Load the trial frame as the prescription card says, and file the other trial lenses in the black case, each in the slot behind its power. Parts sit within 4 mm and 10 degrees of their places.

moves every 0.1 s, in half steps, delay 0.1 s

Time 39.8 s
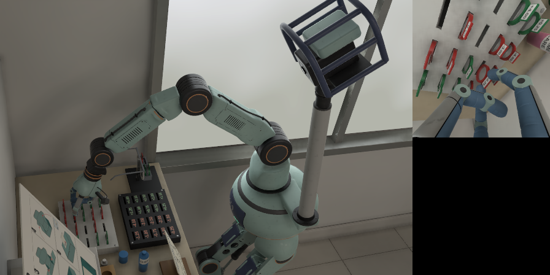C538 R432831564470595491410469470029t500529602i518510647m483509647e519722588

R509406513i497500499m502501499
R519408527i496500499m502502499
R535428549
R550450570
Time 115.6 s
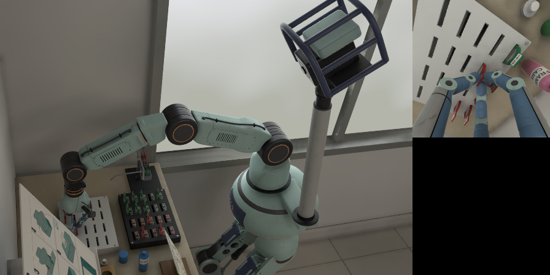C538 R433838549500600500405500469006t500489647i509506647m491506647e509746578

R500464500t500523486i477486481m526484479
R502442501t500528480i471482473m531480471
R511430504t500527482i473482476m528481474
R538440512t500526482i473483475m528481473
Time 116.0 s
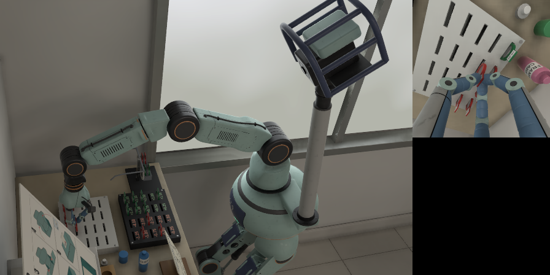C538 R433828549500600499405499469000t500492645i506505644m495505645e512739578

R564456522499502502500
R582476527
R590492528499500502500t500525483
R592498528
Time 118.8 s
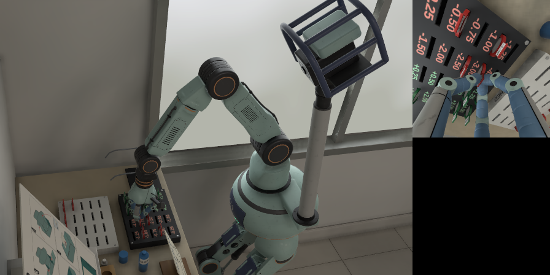C538 R484838566495600497405494469000t500492645i506505644m495505645e535706587

Rt500498500i502501500m498501500
R498498499t500496500i503502500m497502500
Rt500490500i509504500m490505500
R498496499t500488500i508504501m490504501
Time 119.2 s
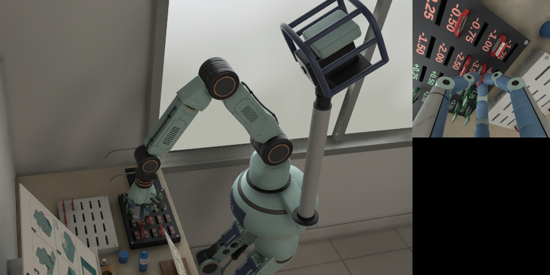C538 R484838565495600497405494469008t500486646i510507644m492507645e535706587

R496480499t500492501i508503502m491503501
R492464500m494501501
R469458505i503501501
R443464509503500499500
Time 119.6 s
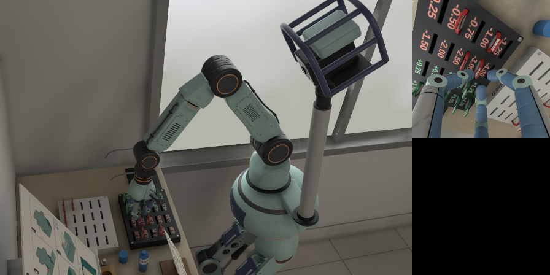C538 R481831566495600497405494469025t500478647i517510646m482510646e537704588

R420478515
R409494516501500498500
R404500519501500498500
R404502519501500498500
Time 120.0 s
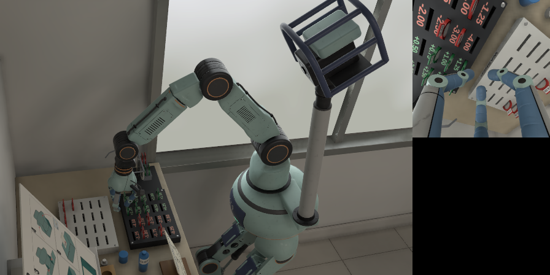C538 R462829569497600498405496469026t500478647i518511646m482510646e528712589

R405502517503500499500
R407502517503500499500
R404502519
R407502517500500500500
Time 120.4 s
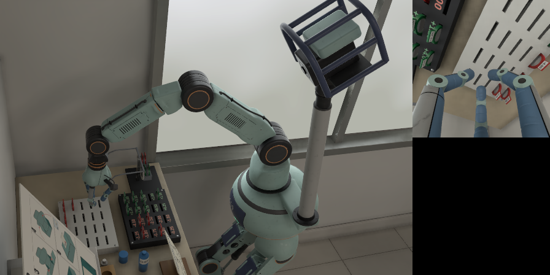C538 R438829574499600499405499469026t500478647i518511646m482510646e516726590

R416506516501500498500
R427510513
R449516509
R474516504
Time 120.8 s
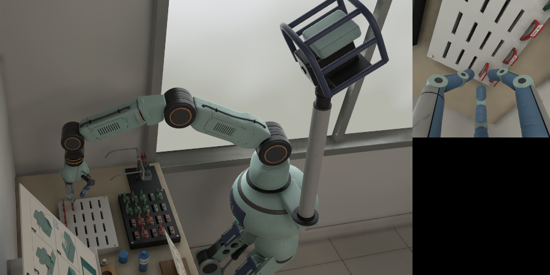C538 R425831576501600500405500469026t500478647i518511646m482510646e506743591

R489510501
hold
hold
hold
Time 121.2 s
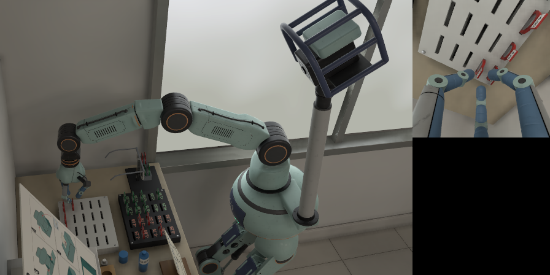C538 R424832577500600500405500469026t500478647i518511646m482510646e506745591

R499512497t500506500i496498500m504498500
R499524497
R500528500t500506500i496498500m504498500
R500522500t500506500i496497500m504498500
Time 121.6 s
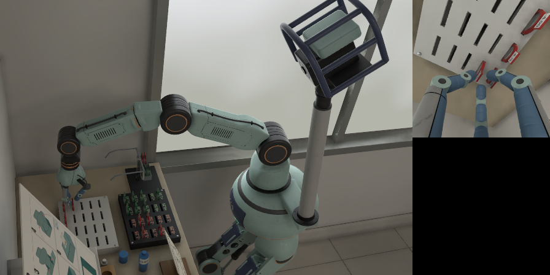C538 R424836576500600500405500469017t500484647i515509646m485509647e505747591

R500512500502502501500t500505500i496497500m504498500
Rt500506500i496497500m504497500
R500500500500500500500t500506500i496497500m504497500
Rt500506500i496497500m505497500
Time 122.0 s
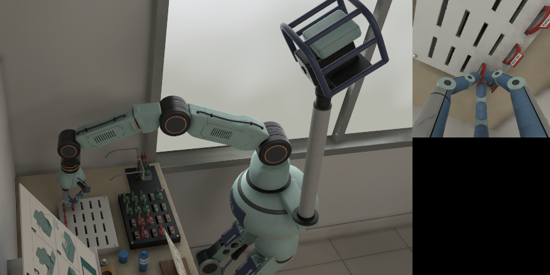C538 R424838576500600500405500470008t500490647i511506647m489507647e505748591

Rt500506497i493496496m507496496
R500498500t500516490i481489486m519488486
R500484500t500525481i471482474m529482474
R500462500t500527480i472481474m528481474
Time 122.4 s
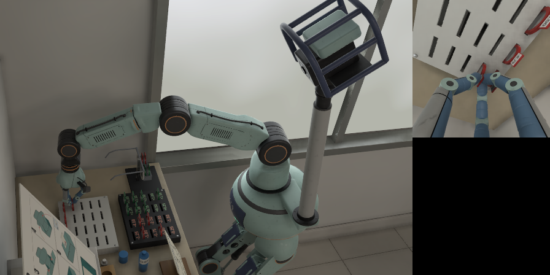C538 R424836576500600500405500470000t500492646i506506644m494506645e505747591

R504438499i474481476
R517424499m526481476
R550436494
R584460492499500502500
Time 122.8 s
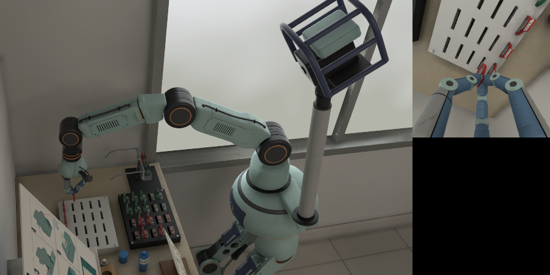C538 R429822576499600500405499470000t500493646i505505644m494505644e511734591

R603482492
R607494491t500527481i475480477m525480476
R607500491498500499500
R609500492497500501500
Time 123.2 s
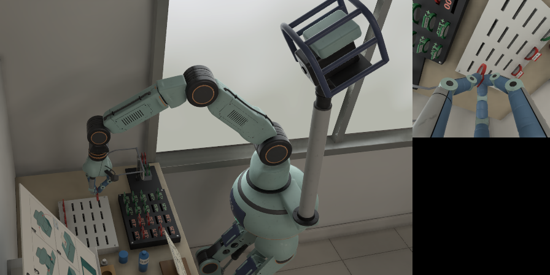C538 R455820574497600499405497470000t500493646i505505644m494505644e526713591

R607498491
R610498490500500500500
R607500491500500500500i476479477m525480476
R607500491
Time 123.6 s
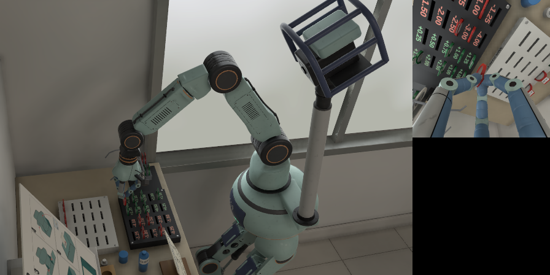C538 R476820572495600498405495470000t500492646i505505644m494505644e541701592

R607504491498500499500
R601510491
R575532494500500500500
R540552498500500500500t500527480i477479477
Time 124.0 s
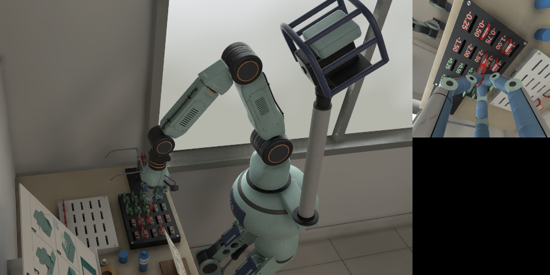C538 R497824570494600498405494470000t500492646i505505644m494505644e551695593

R517552499m524479477
R504538499
R500518500
R500504500i478479478
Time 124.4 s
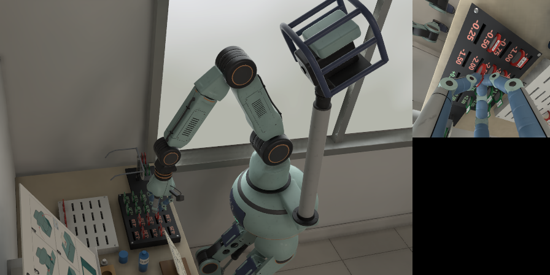C538 R499832570495600498405494470000t500492646i505505644m494505644e547698590

hold
hold
R500506500
R499512502t500528479m523480478
R501516503
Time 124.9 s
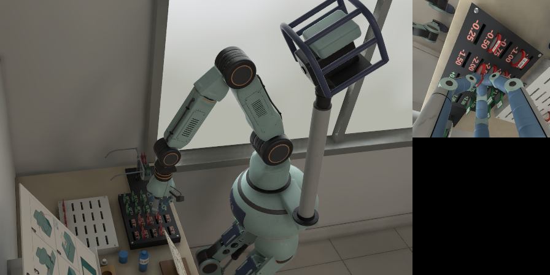C538 R499833570495600498405494469000t500492646i505505644m494505644e546698590

R502520501i479479479m522479478
R500522500
R500520500
R500512500
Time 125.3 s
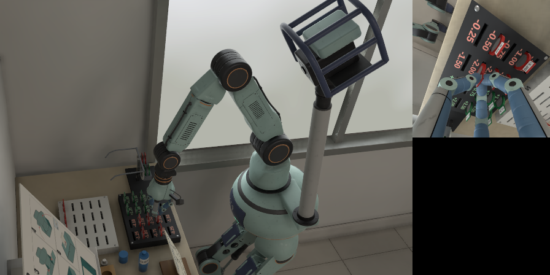C538 R499837570495600498405494469000t500492646i505504644m494504644e542701589

R500504500
hold
Rt500529479i480479480m521479479
Rt500523485i483487486m517484485
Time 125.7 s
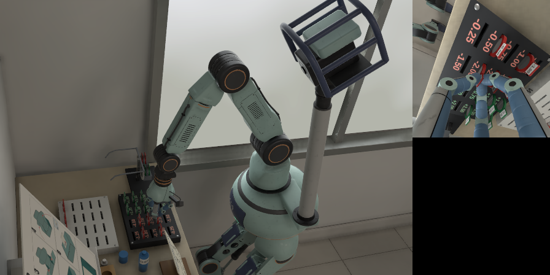C538 R499838570495600497405494469000t500492646i505504644m494504644e542701589

Rt500508496i494494496m506494496
Rt500499500i501500500m499500500
Rt500497500i503501500m497501500
R498500499t500495500i504502500m496502500
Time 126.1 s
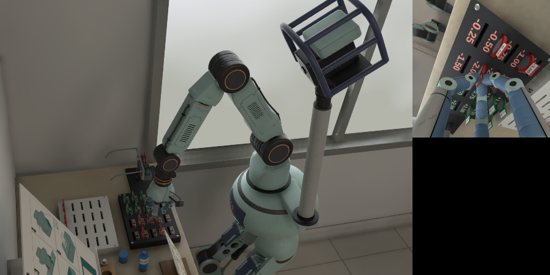C538 R499838570495600498405494469003t500489647i507506645m493505645e542701589

Rt500489499i512506501m491505501
R498496499t500488499i513506501m490505501
R496480499t500493500i509504502
R491462495i503501501m495502501
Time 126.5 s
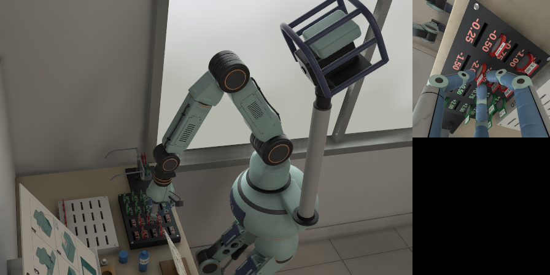C538 R498836570495600498405494469026t500478646i518511646m484510646e543700589

R469458484
R444464470t500501500
R423480457501500498500
R412494452501500496500
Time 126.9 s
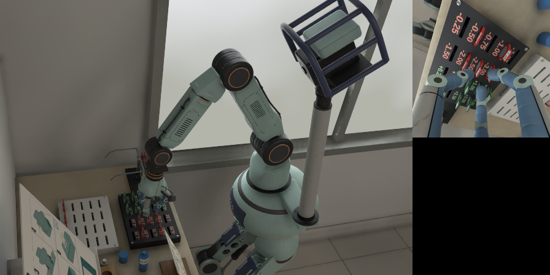C538 R485829563496600498405495470026t500478646i518511646m482511646e542701588

R409500449
R409502449
R408502451500500500500
R408502451501500498500
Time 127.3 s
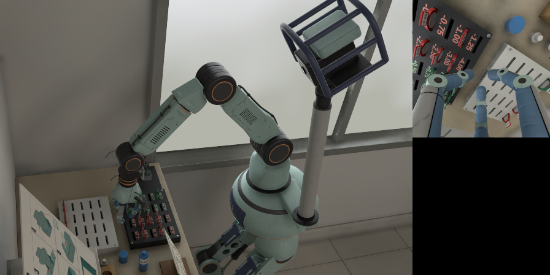C538 R467829553497600499405497470026t500478646i518511646m482511646e530712582

R408502451
R408500451500500500500
R408500451500500500500
R410502451500500500500
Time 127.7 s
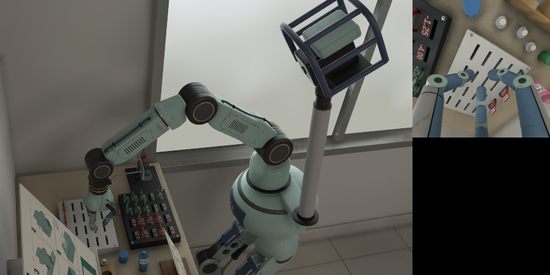C538 R447829542499600500405499470026t500478646i518511646m482511646e518729575

R418506454
R425508458500498500500
R446512471
R468518482499500502500
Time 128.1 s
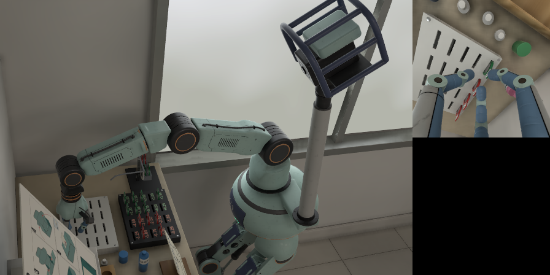C538 R432831534501600500405501469026t500479646i518511646m482511646e509755570

R484512491
hold
R498500499
hold
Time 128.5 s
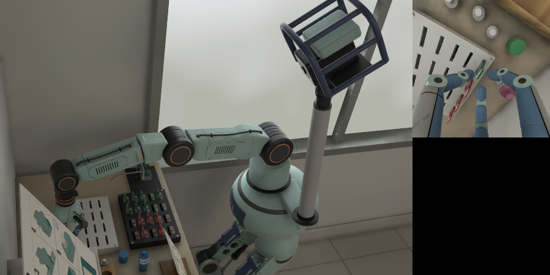C538 R430832533500600500405500469026t500479646i518511646m482511646e508761569

Rt500503500i498498500m503498500
R498510499t500504500i497498500m504498500
R498522499t500504500i497498500m504498500
R498526499t500504500i496498500m504497500
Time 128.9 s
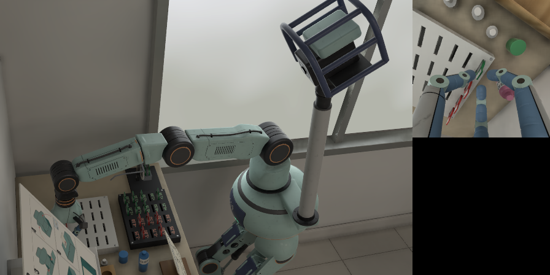C538 R429835533500600500405500469019t500482646i516509646m485509646e508763569

R500520500t500504500i496498500m504497500
R500512500t500504500m504497500
R500506500t500504500i496498500m504498500
Rt500504500i496498500m504498500
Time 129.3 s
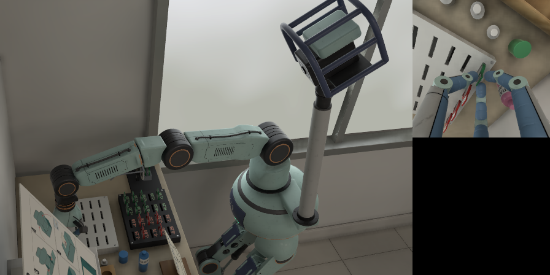C538 R429838533500600500405500469010t500487646i512507646m489506647e507764569

Rt500504500i496498500m505498500
Rt500505500i496498500m505497500
R500498500t500499500i498498500m501499500
R500486500t500508495i490493493m510493492
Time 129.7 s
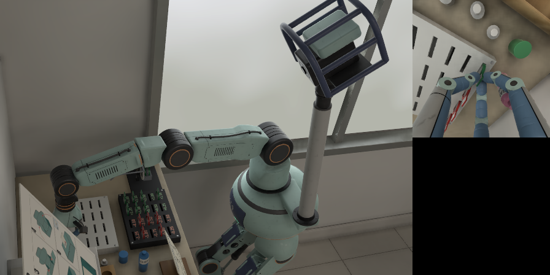C538 R429838533500600500405500469005t500489647i509506647m492505648e507764569

R500468500t500519488i478486483m522486482
R501444503t500528481i470482472m531481471
R506428506i472483474
R522438517i472483473
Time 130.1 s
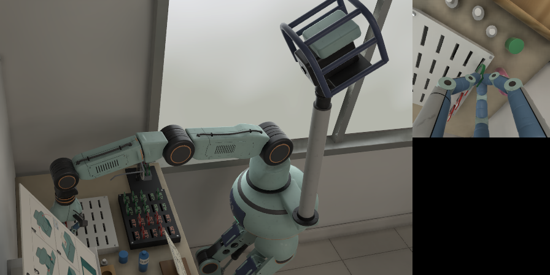C538 R430827533500600500405500469000t500491645i506504645m495504645e509757570

R541458529t500525483
R555472540499500502500i472483474
R566486550
R578494558
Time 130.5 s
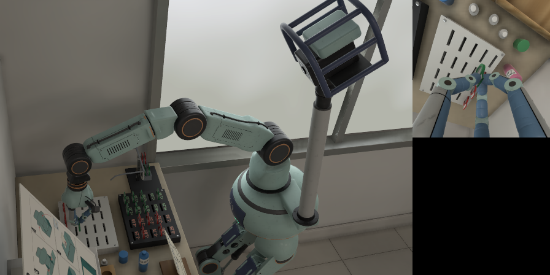C538 R441820541498600499405498469000t500491645i506504645m495504645e517731576

R584500561500500500500
R582500561
R582500559500500500500
R580500558
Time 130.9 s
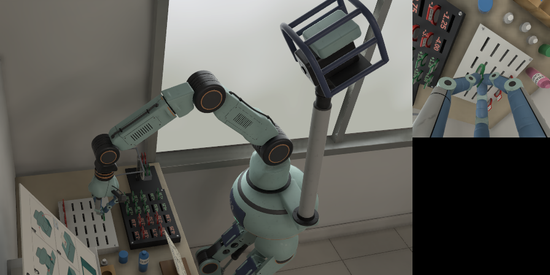C538 R459820554497600498405496469000t500491645i506504645m495504645e529712583

R582500561
R580500560500500500500
R580500560
R582500561500500500500
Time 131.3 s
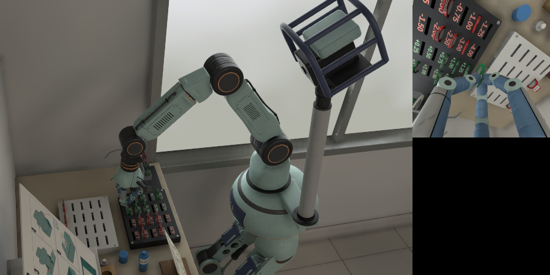C538 R477820568496600498405495469000t500491645i506504645m495504645e541701591

R580500558
R580500558500500500500
R578504558
R573514554500502500500
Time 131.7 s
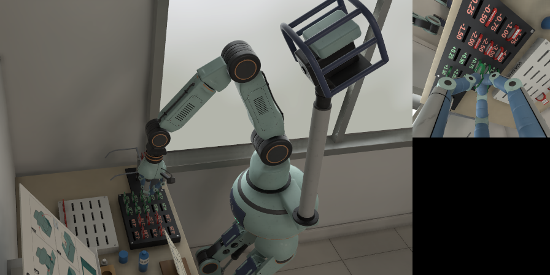C538 R495821581495600497405494469000t500491645i506504645m495504645e553693597

R550536536
R524554518502500501500
R508550507
R501534503
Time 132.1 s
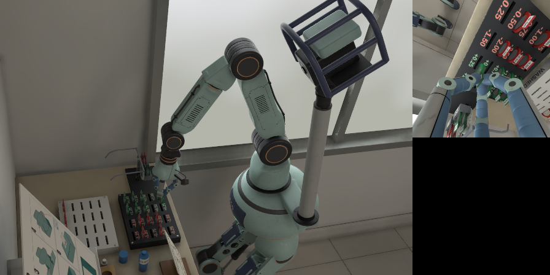C538 R502830586494600498405494469000t500491645i506504645m495504645e551694597

hold
R500504500
hold
hold
